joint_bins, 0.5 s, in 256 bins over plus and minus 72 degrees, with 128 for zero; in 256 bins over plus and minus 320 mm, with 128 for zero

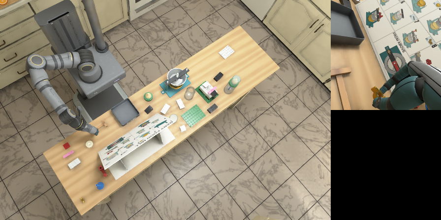R joints 108 61 89 114 -43 46 -37, 414 -180 71, -1 -1 -100, 87 49 -1, 4, tips 13 27 105, 13 50 106, 5 37 57. Torso joints 525. Base. Camera 871 -134 1500, -22 24 -95, 59 80 7

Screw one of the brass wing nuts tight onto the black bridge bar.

110 87 133 142 135 100 180 0 128 128 128 128 127 128 128 128 128 128 128 128 128
